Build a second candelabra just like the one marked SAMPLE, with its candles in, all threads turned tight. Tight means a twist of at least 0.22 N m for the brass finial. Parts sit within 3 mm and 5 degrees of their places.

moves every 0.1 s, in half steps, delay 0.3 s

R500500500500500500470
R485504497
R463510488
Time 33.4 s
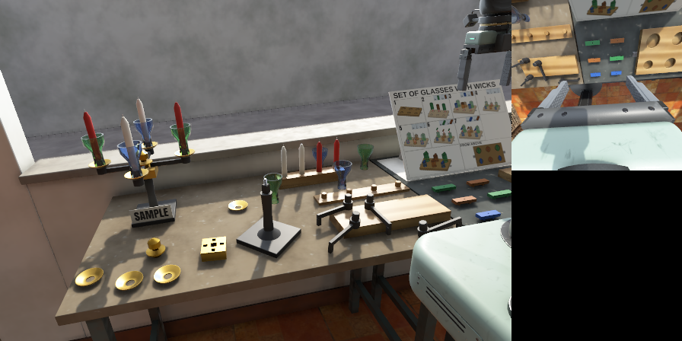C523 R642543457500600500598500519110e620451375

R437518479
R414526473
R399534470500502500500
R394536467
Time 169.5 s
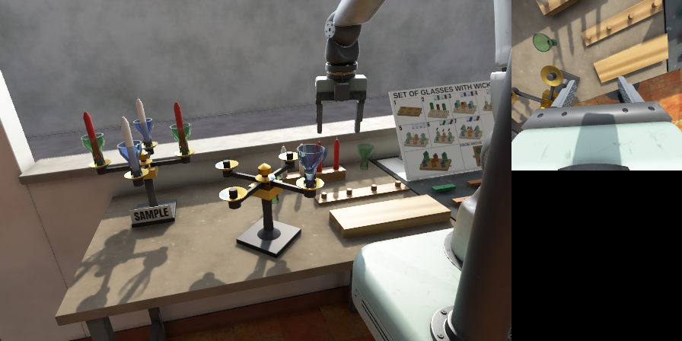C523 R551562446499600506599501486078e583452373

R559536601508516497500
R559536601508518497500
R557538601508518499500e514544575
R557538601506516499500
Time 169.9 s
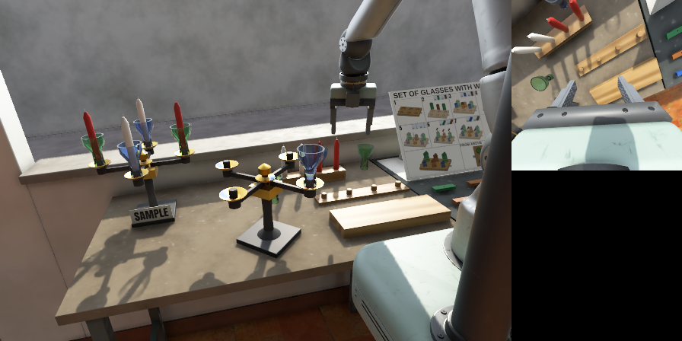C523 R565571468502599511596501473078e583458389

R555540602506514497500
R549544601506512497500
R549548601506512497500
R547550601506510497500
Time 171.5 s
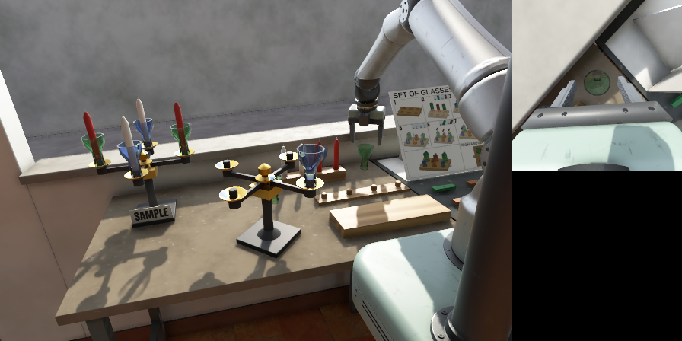C523 R592599521509598517587500451078e589497431

R500508500
hold
hold
R500500500500500500473
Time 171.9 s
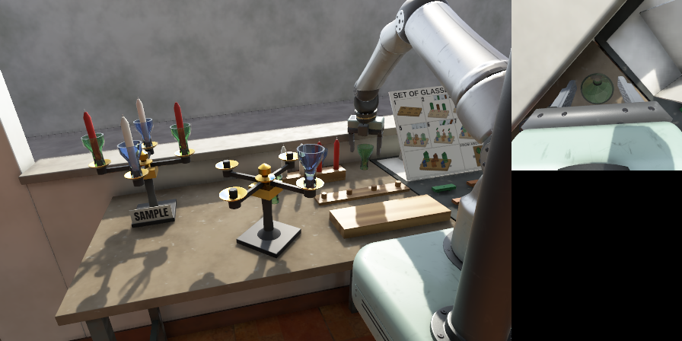C523 R592606521509598517587500451078e589501434

hold
hold
hold
R500494500
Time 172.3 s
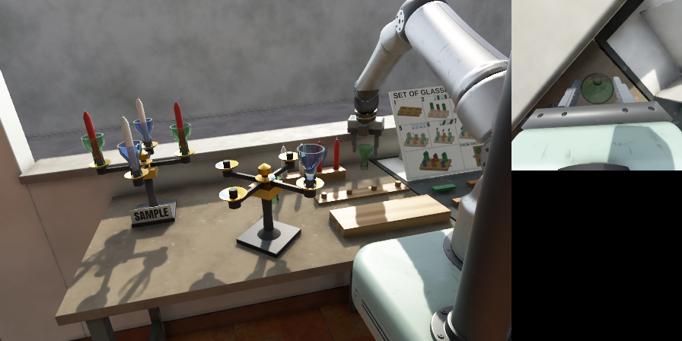C523 R592606521510598517587500451055e588501434

R498470500500500500496
R497440496
R484418479500498500500
R470410461500496500500
R453420442498496498500
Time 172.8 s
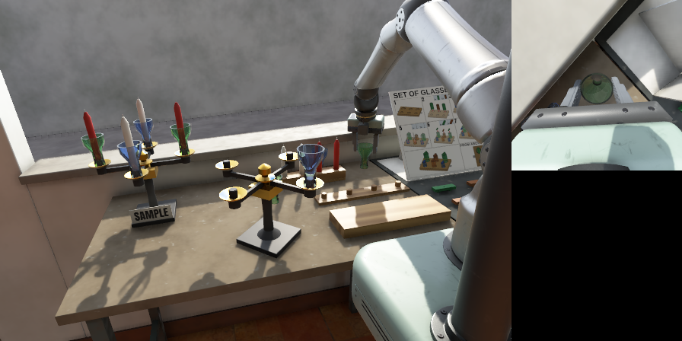C523 R592604521510598517587500451055e588500433

R442440425498496498500
R432456419498494498500
R430462417498492500500
R426462420498494500500
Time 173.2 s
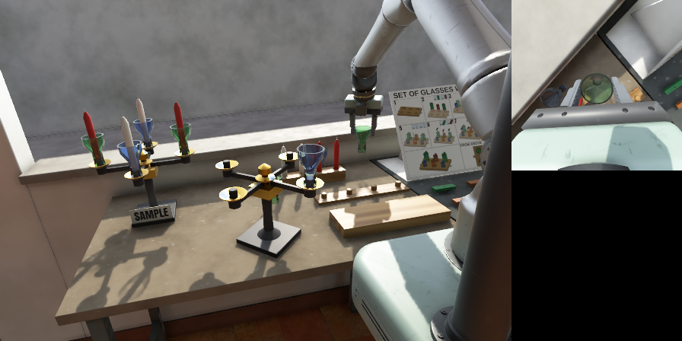C523 R586586513509598517588500453055e585485423

R425458422500494500500
R423456427500492500500e484456438
R424454429500492500500
R424452431500494500500
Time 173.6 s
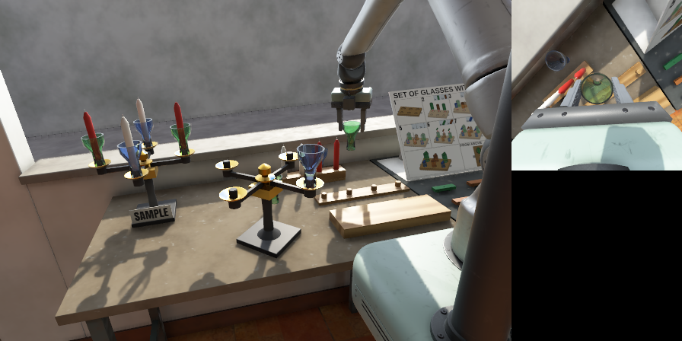C523 R570576495509598517590499457055e579471409

R420452429500494500500
R420456429
R420460427498496502500
R420464427
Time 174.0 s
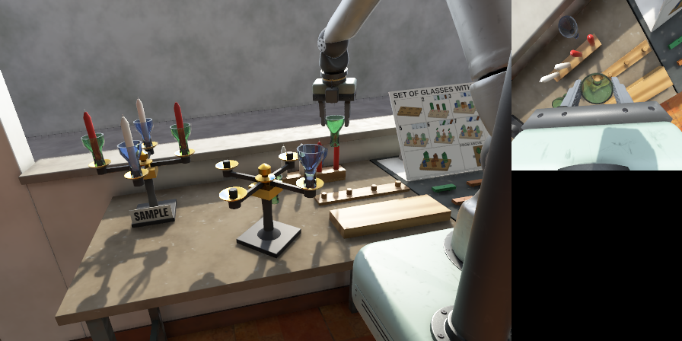C523 R554566479508598519593499462055e575462395

R420468427500496500500
R422476429
R429486434500498500500
R449502453
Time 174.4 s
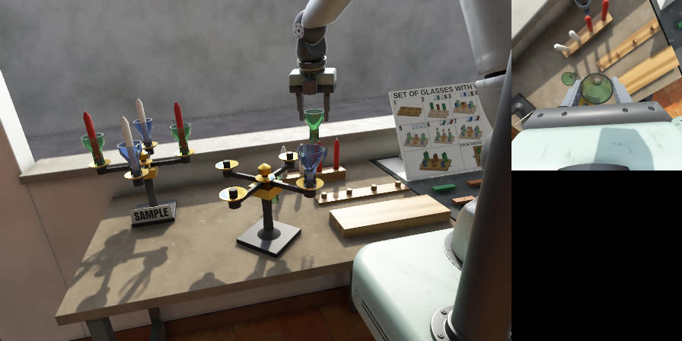C523 R536557463507598519594500465055e573457383

R471516475
R488514490
hold
hold
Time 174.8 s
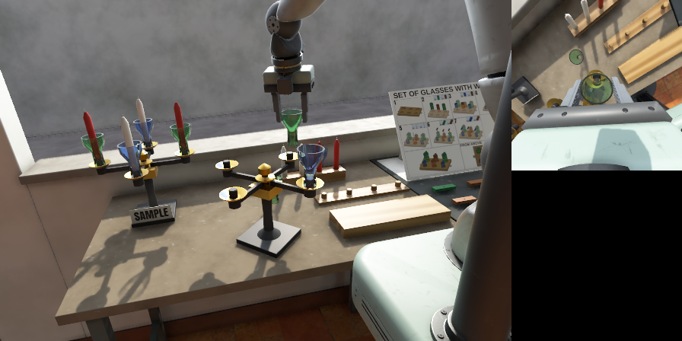C523 R521554449507598519594500467055e570455377

hold
hold
R502504502498500502500
R503508504497500505500
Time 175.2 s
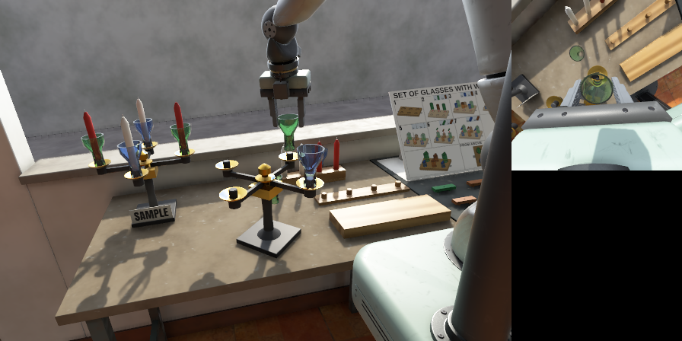C523 R520556448507598519594500467055e569456377

R503510504
R502510502
R500512500
R500512500498500500500
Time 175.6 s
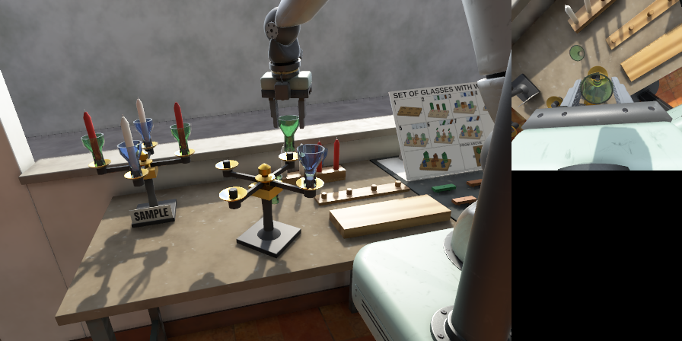C523 R520557448505598518594501467055e569456378

R500512500
R500510500
R500510498
R500510500
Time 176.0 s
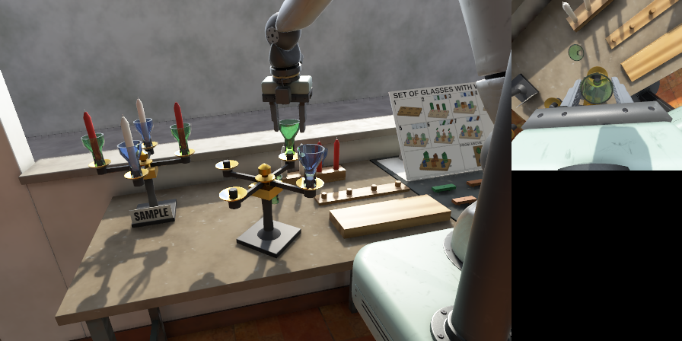C523 R520560448505598517594501467055e569456379

R500510500
R500510500
hold
hold
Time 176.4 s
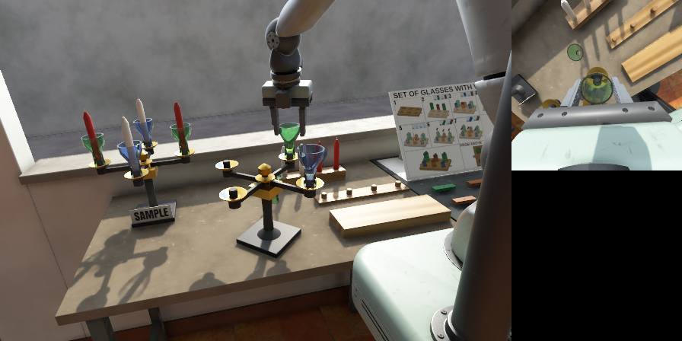C523 R520562448505598517594501467055e568457380

R500500500500500500523
hold
hold
hold
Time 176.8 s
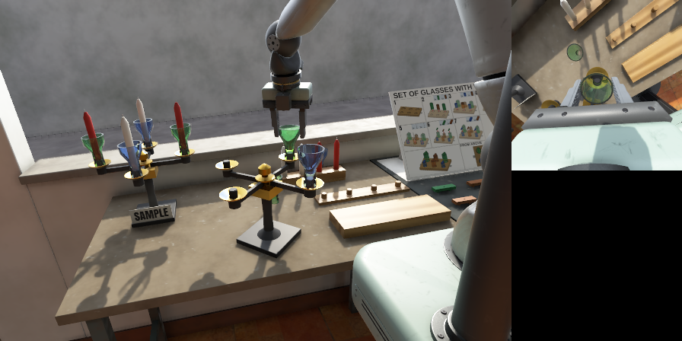C523 R520563448505598517594501467055e568457380

hold
R500478500
R500448500
R503432506
R509434515
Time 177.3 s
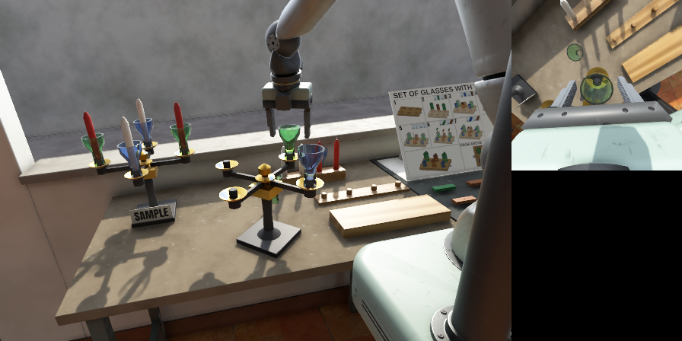C523 R520563448505598517594501467078e568457380

R516466534496498503500
R526508552495498505500
R531546571495496505500
R531564580497492505500
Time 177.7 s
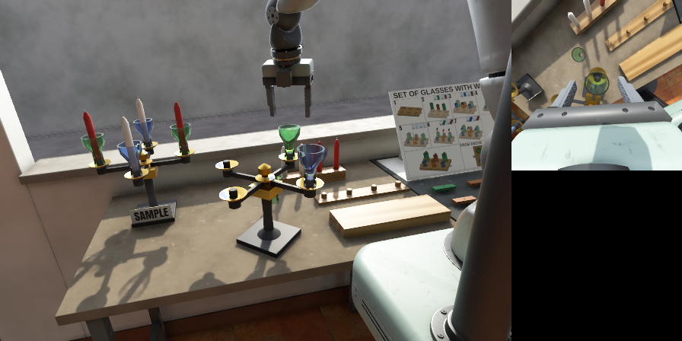C523 R521549450504598517594502467078e571455376

R530566588496486503500
R528558597496480503500
R525548601496476503500
R525542603498474500500
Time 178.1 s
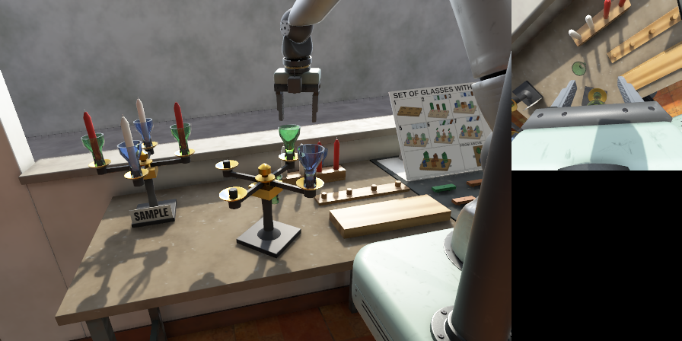C523 R528559466500599513596504472078e570459388

R531544602498472498500
R538548599496472499500
R543554592493474497500
R546562585493478497500
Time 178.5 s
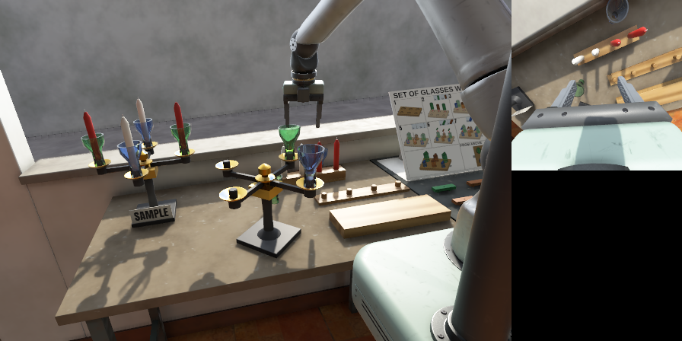C523 R534570489497600510599504490078e570471407

R549568576493480497500
R550570570495482497500
R543564557495486497500
R530552539497490496500
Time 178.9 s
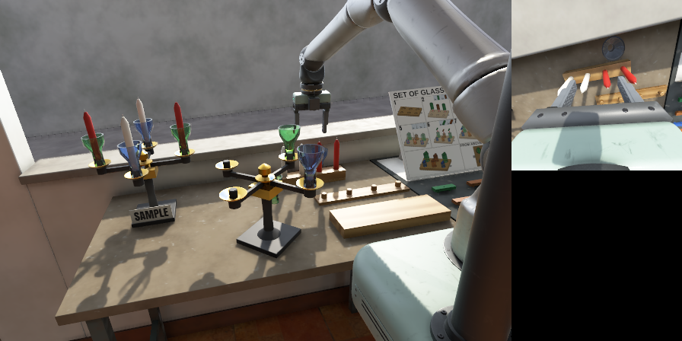C523 R543583509498600503600502509078e573490425

R516530521500494498500
R505512507
hold
hold
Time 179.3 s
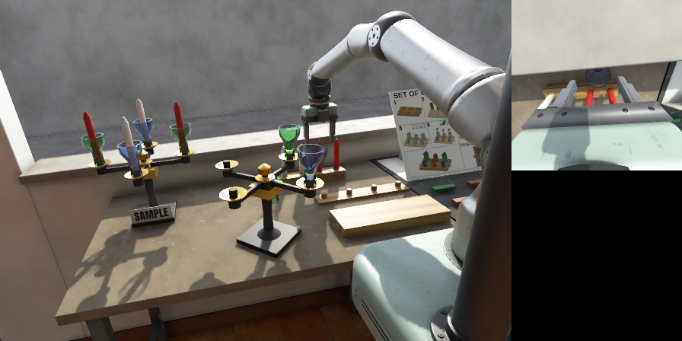C523 R552595519500600500598500519078e575509436

R498520498
R500542498
R500550498
R500540500
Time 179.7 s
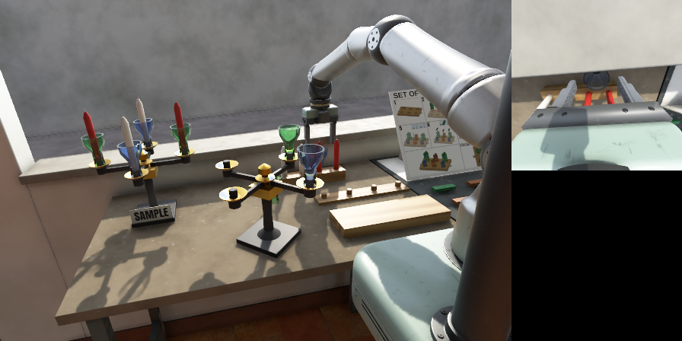C523 R552596520500600500598500519078e576511437

R500524498
R500508500
hold
hold
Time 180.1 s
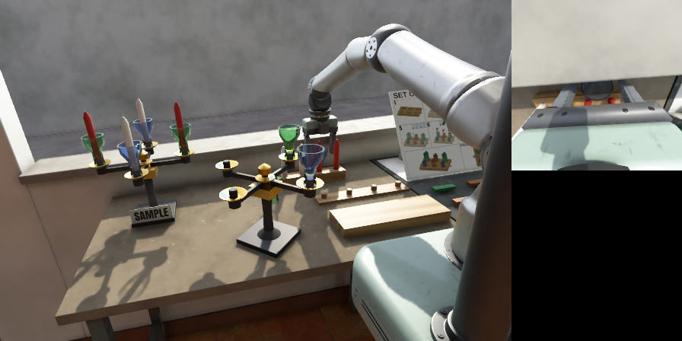C523 R552606519500600500598500519078e575515438

R500500500500500500473
hold
hold
hold
R500496500
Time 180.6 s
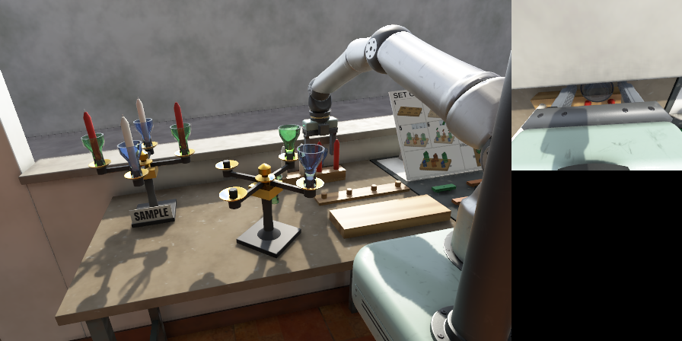C523 R552606519500600500598500519067e575515438

R498470498
R495440497
R487414486e507446480
R477400476
R470394467500500502500
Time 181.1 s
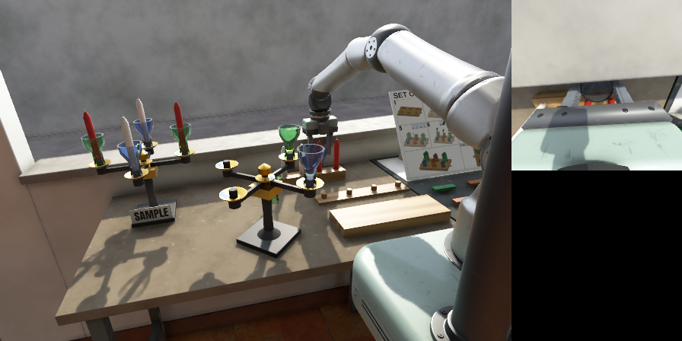C523 R552604519500600500598500519055e575514438

R459398463
R450406458
R441414454
R429430446
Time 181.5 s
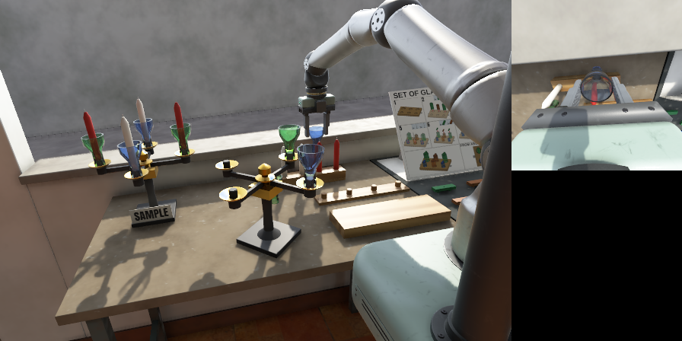C523 R547583515500600501598500519055e575500432

R420444443
R415460436
R412470431500502500500
R413478426
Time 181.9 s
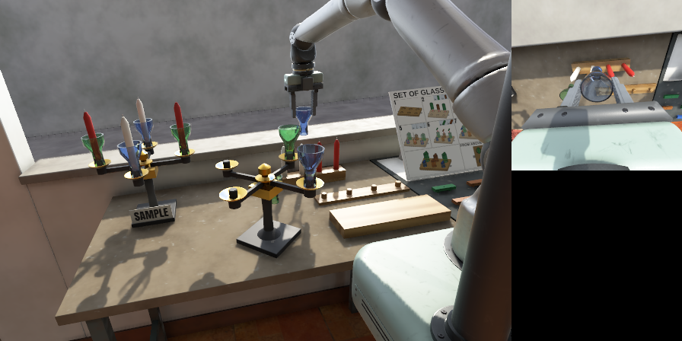C523 R534564504499600501598501519055e571488423

R416484422
R422486417
R425488412
R428488409500500498500
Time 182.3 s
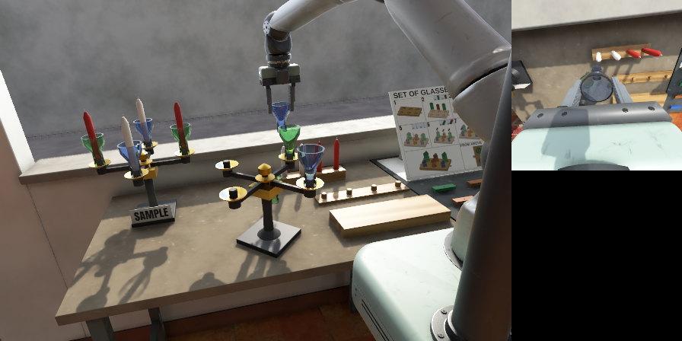C523 R515557489500600501598500518055e563480414

R432488407
R434490406
R438492406
R440496407
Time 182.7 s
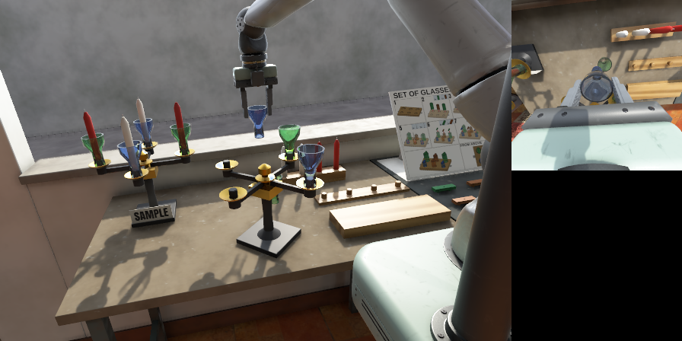C523 R498555470500600501598500518055e557474404

R447502412498498500500
R464514437
R479520465
R491514485
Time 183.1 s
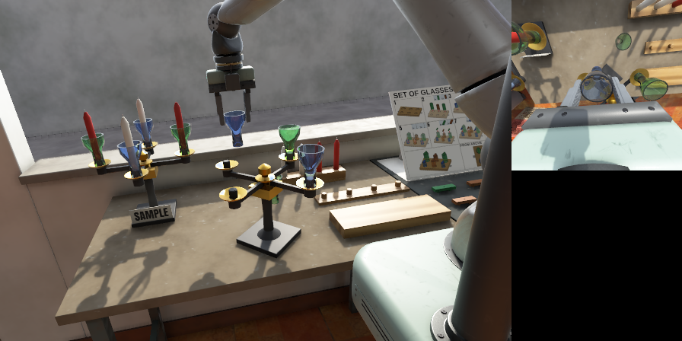C523 R484553449500600501598499518055e553469394

hold
hold
hold
R498502500
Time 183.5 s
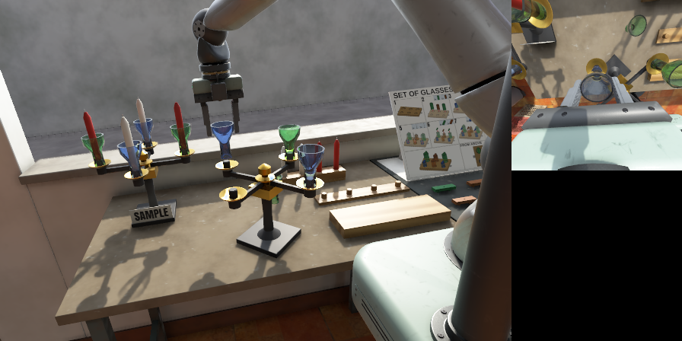C523 R479556439500600500598500519055e550469392

R498506502
R498510502
R498512502498500498500
R498512500
R500510500500500500500
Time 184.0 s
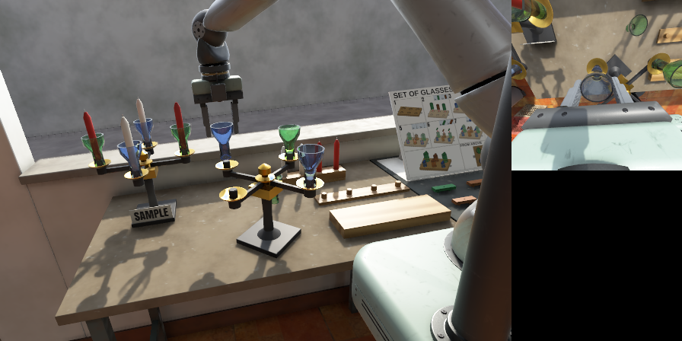C523 R479557439500600500598500519055e550469392

R502508498
R500510500
R500512500
R500512500
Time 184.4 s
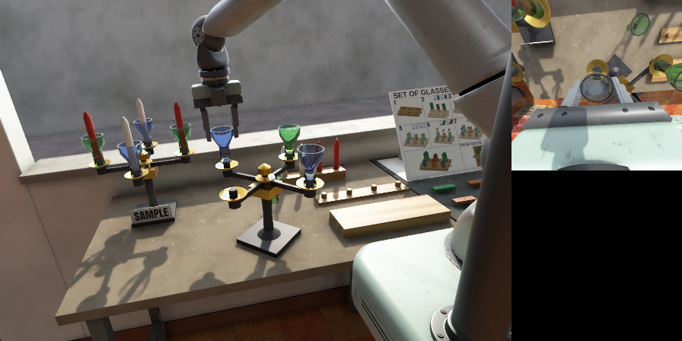C523 R479559440501600499598499519055e549470393

R500510500
R500510500
hold
R500502500
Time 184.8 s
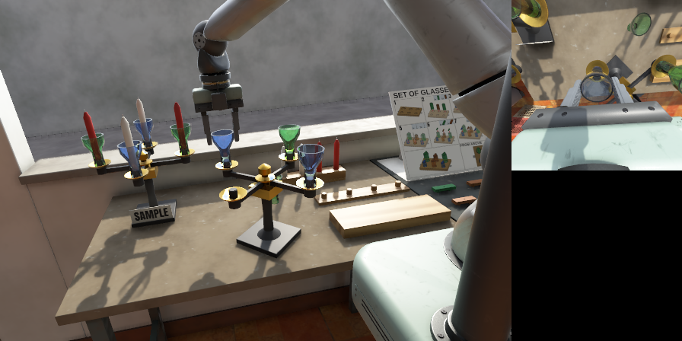C523 R479562440501600499598499519055e549471393

hold
hold
R500500500500500500523
hold
hold
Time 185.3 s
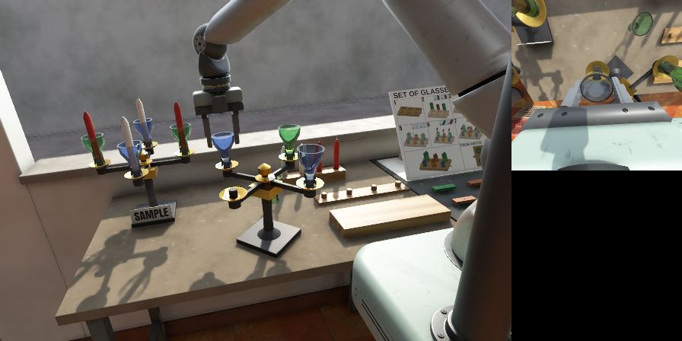C523 R479563440501600499598499519055e548471394

hold
R500498500
R500476500
R500446500
R501432506500504502500
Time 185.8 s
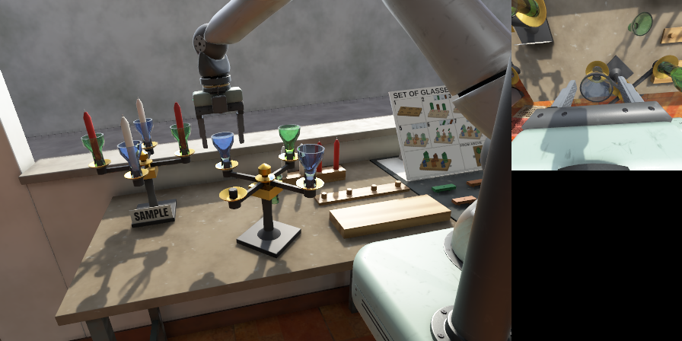C523 R479563440501600499598499519078e548471394

R501438516498510502500
R504474534499520504500
R507518550499528506500
R517558560501530506500e501524536
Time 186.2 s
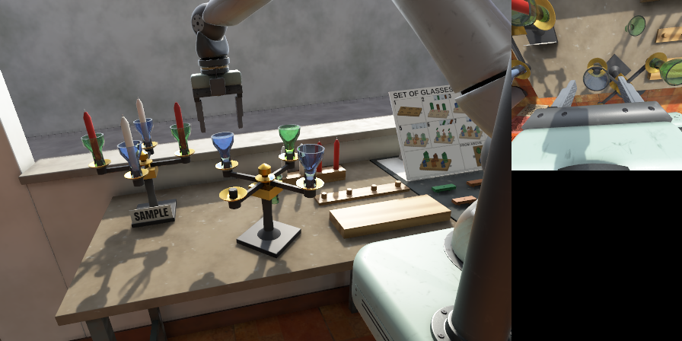C523 R479552440500600499599500517078e550469392

R526580564501528504500
R539586560502524500500
R551586556502522498500
R564584549502520498500
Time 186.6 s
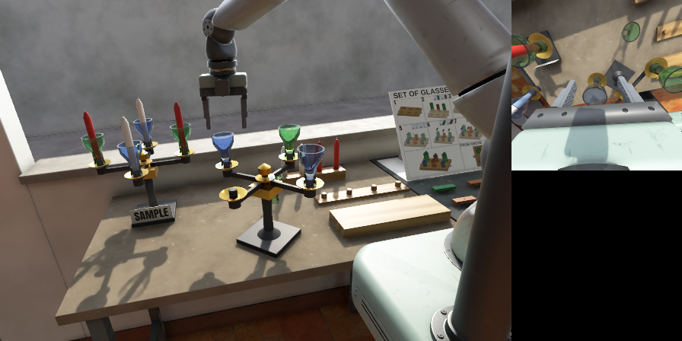C523 R481558452496600500600504497078e551472396

R575580545501520496500
R580576536499520496500
R576578527500520498500
R556570516500514498500
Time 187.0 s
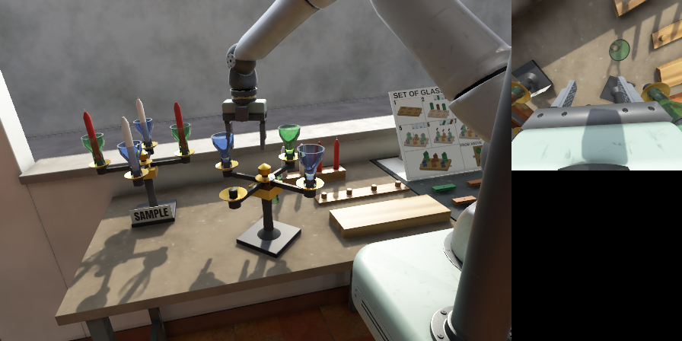C523 R494577464498600501598502480078e551477404

R530560507500508498500
R511538504
hold
hold
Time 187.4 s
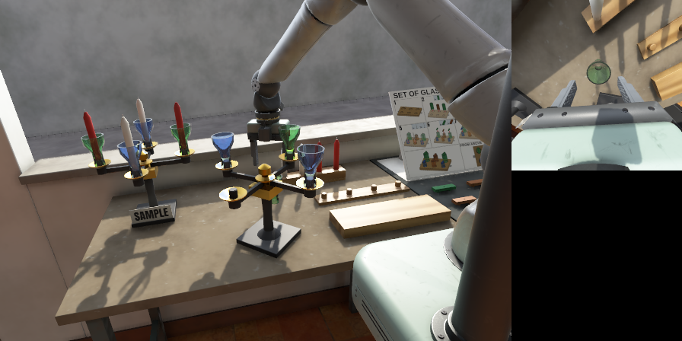C523 R508593469500600500595500468078e554481410

hold
R500522498
R500542498
R498550498
R498542500
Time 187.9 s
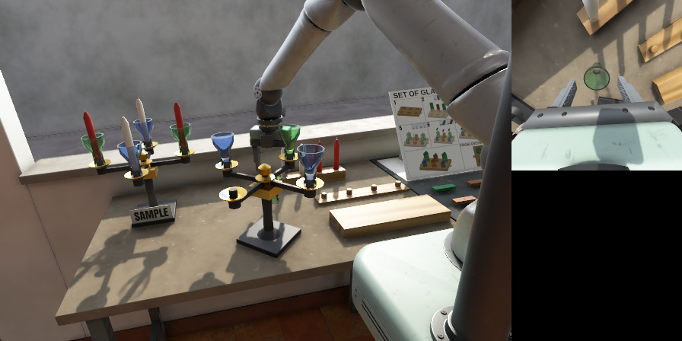C523 R508596469500600500594500467078e553483412

R500524500
R500508500
hold
R500500500
